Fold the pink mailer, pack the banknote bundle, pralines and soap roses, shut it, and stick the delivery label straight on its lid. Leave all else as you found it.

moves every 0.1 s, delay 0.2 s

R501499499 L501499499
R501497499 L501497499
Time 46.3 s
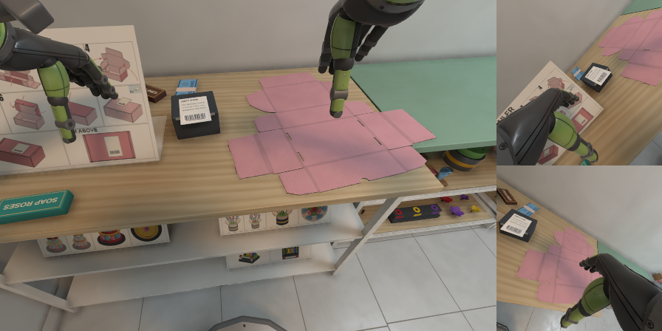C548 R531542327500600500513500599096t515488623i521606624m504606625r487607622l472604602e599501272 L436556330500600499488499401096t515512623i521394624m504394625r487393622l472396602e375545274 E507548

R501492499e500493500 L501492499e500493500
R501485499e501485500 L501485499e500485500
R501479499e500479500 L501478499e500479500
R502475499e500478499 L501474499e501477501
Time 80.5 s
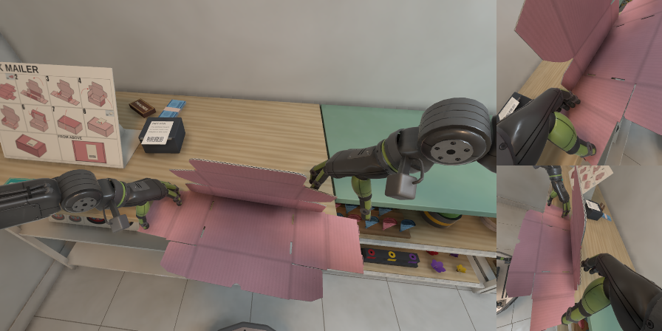C548 R547599315506599490425512565096t515491624i521605624m504602625r487603622l472601604e626543264 L442638331502600500431502428085t515504624i521404625m503403625r488404622l473404607e372559269 E507548

R502525514503491515500t500499500 Lm499501501
R500525514503492516500
R500526513503492516500 Lm500501501
R500527514502494514500e495525505 Lt508485501
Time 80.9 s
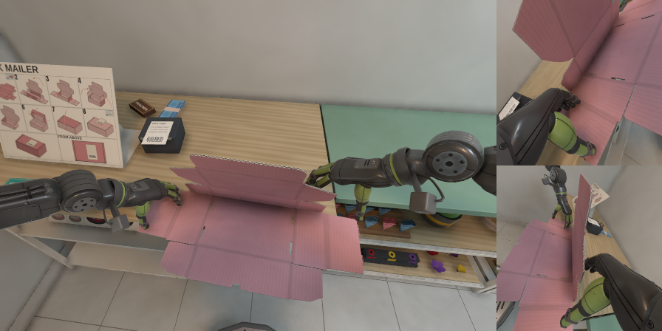C548 R548609320485599495416490554096t515488623i521607624m504606625r487606621l472604602e628553259 L442638331502600500431501428085t515503624i521404625m503403625r488404622l473404607e372559269 E507548

R497527515500496510500i501503499e493522509
R494526517498500504500e489516517
R490526518495505496500i501502499
R489524518493507491500i501499500 Lt508484502m499502501
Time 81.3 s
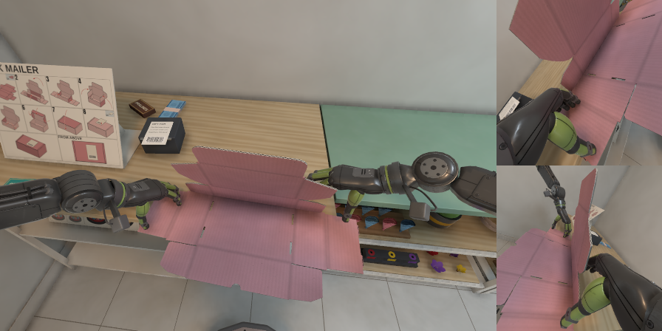C548 R547621326465594496416471546096t515488623i521608623m504606625r487606621l472604602e627564261 L442639331502600501431501428085t515504624i521404625m504403625r488404622l473404607e372559269 E507548

R489524518492508490500i501497501
R491519515495506494500i500497501
R494513509499502499500 Lt507484501
R498507502504499505500i499498501 Lt507483501m499502500
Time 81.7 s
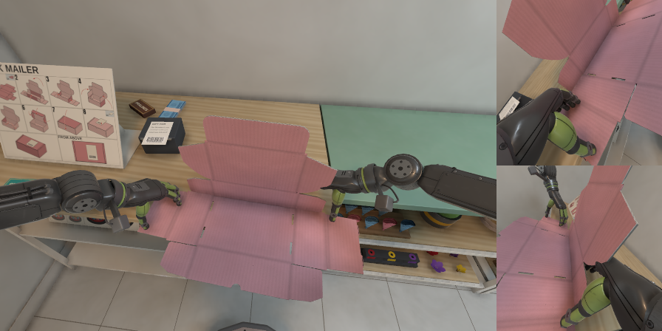C548 R543632333472595489419483556096t515488623i522609623m504606625r487606621l472604602e620565272 L442639331502600500431501428085t516503624i521404625m504403625r488404622l473404607e372559269 E507548

R501502498507496511500
R503499496509493513500 Lm499503501
R503501494510492514500
R504503494510493515500
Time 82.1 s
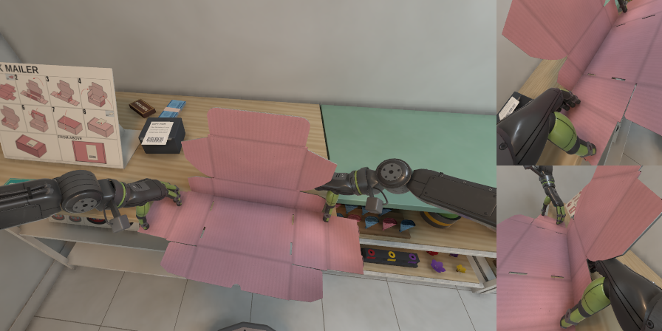C548 R542635335466594492420476555096t516487623i521606624m504606625r487606621l472604602e620571271 L442639331501600500431501428085t516503624i521404625m504403625r488404622l473404607e372559269 E507548

R503506494509493515500t497502501 Lt507483501m499505501
R502508495507494512500t496502500
R500510497504497507500t494502500
Rt493501500 Lm500506501
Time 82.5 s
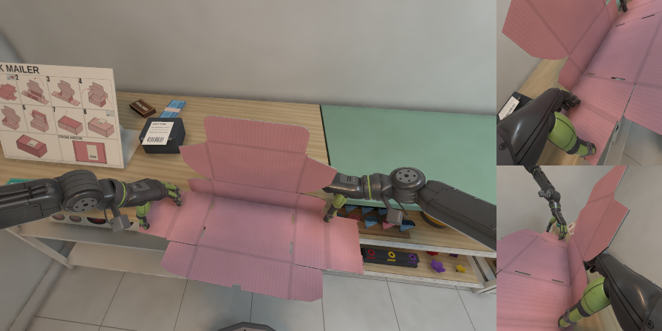C548 R543632334449586499421454542096t519487623i520606624m504606625r487606621l472604602e620580265 L442639331501600500431501428085t515502624i521404625m504402625r488404622l473404607e373559269 E507548

Rt492501500 Lt507483502
Rt491501500i502499500 Lm500507501
Rt490502500
Rt489502500
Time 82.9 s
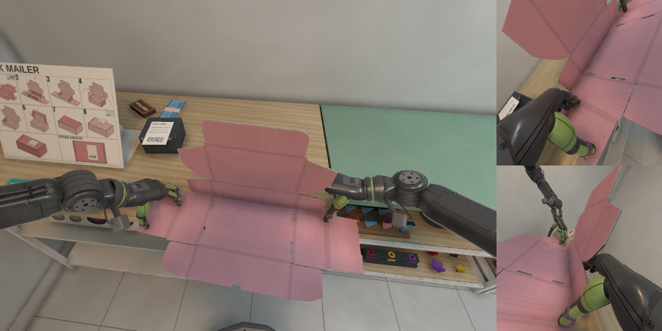C548 R543632333446584500422450539096t519487623i520606624m504606625r487606621l472604602e620582264 L442639331501600500431501428085t515503624i521404625m504402625r488404622l473404607e373559269 E507548

R497511499502499503500e496513496 Lm500508501
R497511498502495503500t488501499e493517497
R496511497502491504500i502499500
R496511496501489504500t487501499
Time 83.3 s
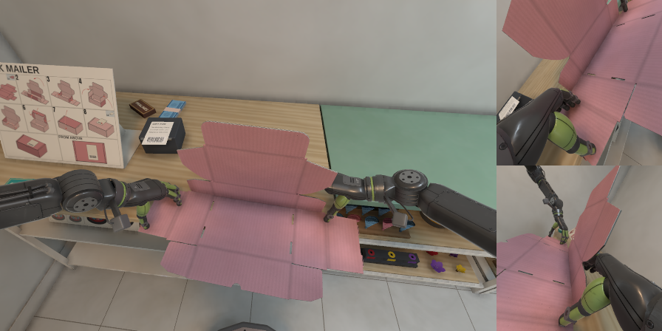C548 R543632333446584499422451538096t519488623i520606624m504606625r487606621l472604602e620582264 L442639331501600500431501427085t515503625i521404625m504402625r488404622l473404607e373559270 E507548

R496511496501488503500i503498501 Lm500509501
R496512496502488503500t486502499i503496502
R496512496502488502500i503494502 Lm500509501
R495512494503488502500t484501499i502493502 Lt506483501m500509501
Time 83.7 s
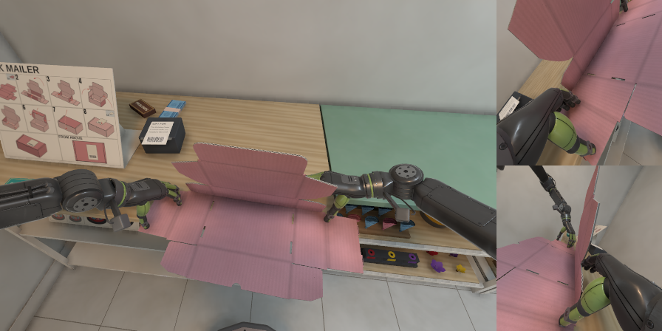C548 R543632331447584491418451528096t518488623i520605624m504606625r487606621l472604602e617584267 L442639331501600500431501427085t515503625i521404625m504403625r488404622l473404607e373559270 E507548

R495513494504487502500t484501498
R496513493505485502500t483501498i502494502 Lm500509501
R497514495504488502500i502495501
R497515497504491502500t483501498i502495501 Lm500509501
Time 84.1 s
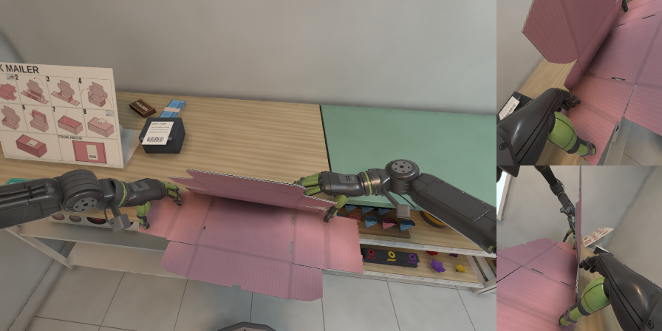C548 R542632330449585487415452520096t518488623i521600625m504606625r487606621l472604602e615585270 L442639331501600500431501427085t515503624i521404625m504403625r488404622l473404607e373559269 E507548

R498515498504492502500t483502498
R498516498503493502500t482502498 Lt506484501m500510500
R498516498503494503500t481502498i501496501
R498516498503494503500
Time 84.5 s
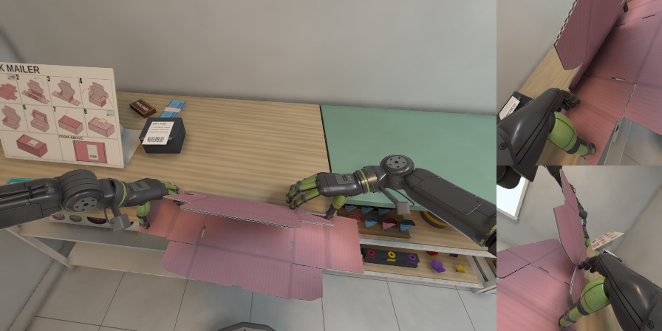C548 R542632329453587485412454510096t518487623i521597626m504606625r487606621l472604602e614584272 L442639331502600500431501427084t515502624i521404625m504403625r488404622l473404607e373559270 E507548

R498516498503494502500 Lm500507501
R498517498503494502500 Lt506485502m500506501
hold
R499516498502495503500i501498500 Lm500505501
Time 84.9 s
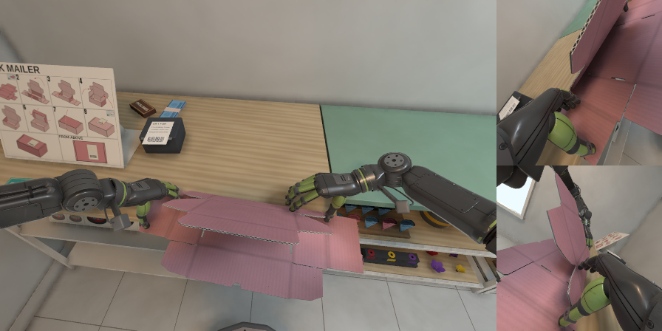C548 R541632328456588485410456505096t519487623i521596626m504606625r487606621l472604602e613584273 L442639331501600500431501427082t515502624i521404625m504407625r488404622l473404607e373559270 E507548

R498517498502495502500t480503498 Lm500504501
R498517498503495502500
R498517498503495502500i501496501 Lm501503501
R498517498503494501500i501495502 Lm501502501
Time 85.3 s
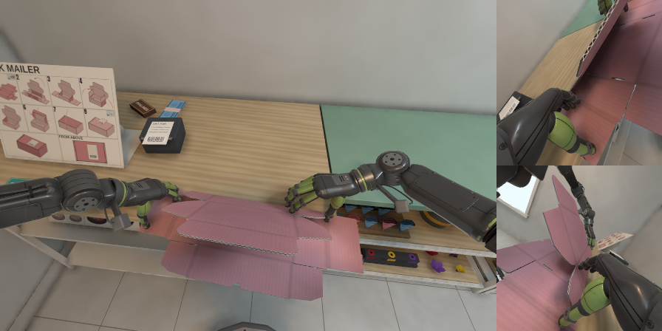C548 R541633328458590485409458503096t519487623i521596626m504606625r487606621l472604602e613583274 L442638331501600500431501427082t515502625i521404625m504407625r488404622l473404607e373559270 E507548

R497517498t479502497
R497517498502495501500i502497501 Lt506486501m500501501
R497517499503495500500t480502497i502498500 Lt505486501
R498518499i503500500e496504502 Lm500500501
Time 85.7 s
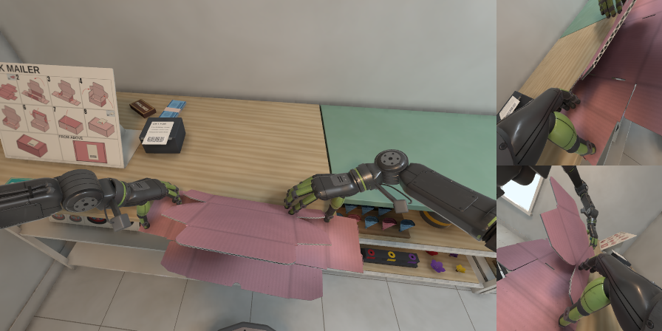C548 R541633328460591486408460500096t519488623i520596627m504606625r487606621l472604602e613583274 L442638332501600500432501427082t515502625i521404625m504407625r488404622l473404607e373559270 E507548

R497518499503496500500t481502498i503500500
R497518499503497499500t482501498i503501500 Lt506487501m501499501
R497518499503496499500t484501498
R496518499502496499500i504500500 Lm501498501
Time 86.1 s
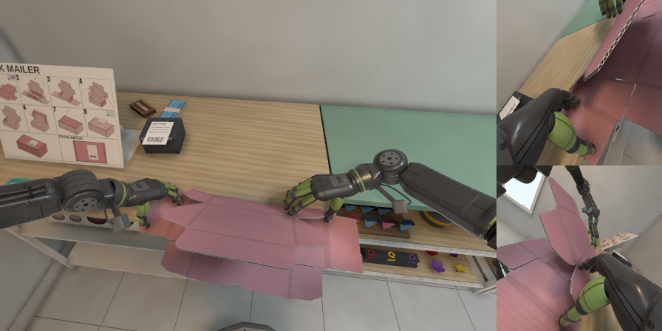C548 R541633327463592487407462499096t519488623i520597626m504606625r487606621l472604602e614582275 L442639332501600500432501427082t515502625i521404625m504406625r488404622l473404607e373559270 E507548

R496518499502497499500t484500498 Lt505487501
R496518499503497498500t485500498
R496519498503496497500t488500498 Lm500497500
R496519498503496497500t487500498i504497501 Lt505488501
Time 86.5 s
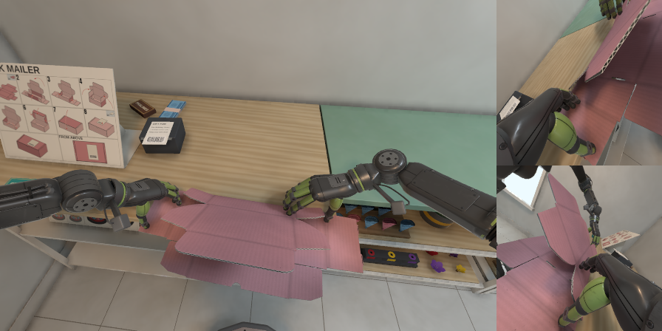C548 R540634327465593489407465499096t519488623i520600626m504606625r487606621l472604602e614581274 L442639331501600500432501427082t515502624i521404625m504406625r488404622l473404607e372559270 E507548

R496519498503497497500t489499498i504496501 Lm500496500
R497519497502497496500t493499499i504495501 Lm500496501
R497519497502497496500t488500499i504493502
R497519497503497495500t490500499i504492502 Lt505488502m500495501
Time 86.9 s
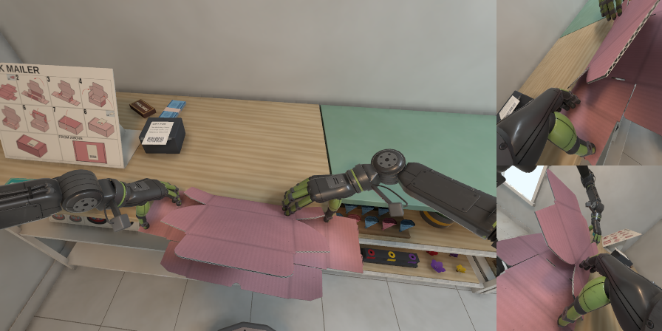C548 R540634328468594492405468498096t521487623i520603625m504606625r487606621l472604602e614580274 L442639331501600500432501427082t515502624i521404625m504406625r488404622l473404607e372559270 E507548

R497520497503497494500t491500499i504490503
R497520497502496494500t492500499i504488503
R496520496502496493500t497500499i504487503 Lm500494501
R496520496502497493500t492501499
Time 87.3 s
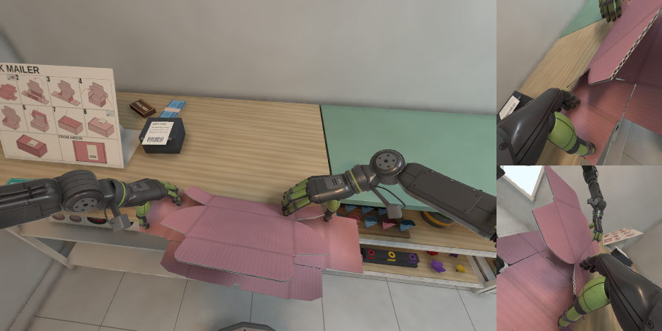C548 R540635328471596495404471498096t520486622i520605624m504606625r487606621l472604602e615580274 L441639331501600500432501427082t515502625i521404625m504406625r488404622l473404607e372559270 E507548

R496521495502497492500t499501500i504486504 Lt506489501m500493501
R497521494502497491500t495502501
R496521494501497490500t494502501i505485504 Lm500492501
R496522494501497490500t494503500
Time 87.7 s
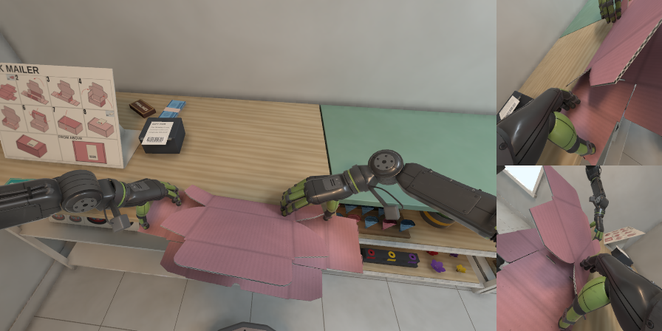C548 R539635328474596498404474497096t518486621i520606624m504606625r487606621l472604602e615579274 L441639331501600500432501427082t515502625i521404625m504406625r488404622l473404607e372559269 E507548

R496522494500497490500t498502500 Lm500491501
R496522494500497488500t497502500 Lt506490501
R495523494500497488500t500502501i506483505 Lm500490501
R495523494499497487500t498502501i507482505
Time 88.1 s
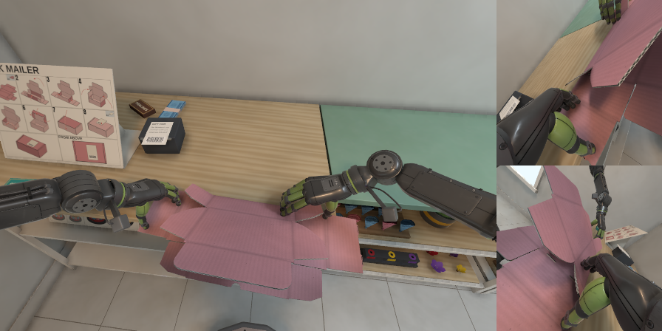C548 R539635328477597500403477497096t514487622i519608623m504606625r487606621l472604602e615578274 L441639331501600500432501427082t515502625i521404625m504406625r488404622l473404607e372559269 E507548

R495523493499497486500t501500501
R495523493499497486500 Lm500490500
Rt502499500i508481505
R496523492498496487500
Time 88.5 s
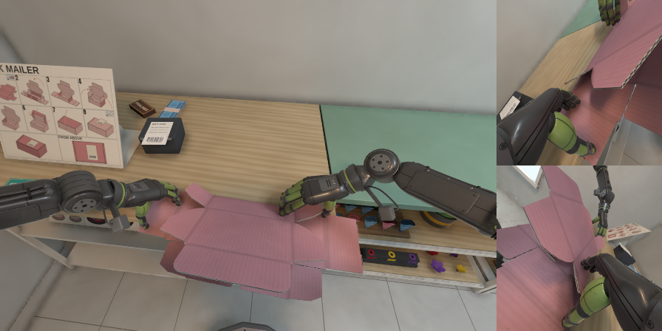C548 R539636329481598501402481497096t513489623i519610623m504606625r487606621l472604602e614577275 L441639331501600501432501427083t515502624i521404625m504405626r488404622l473404607e372559269 E507548

hold
Ri508481505 Lm500495500
R497524492499497489500 Lm500496500
Ri508481505
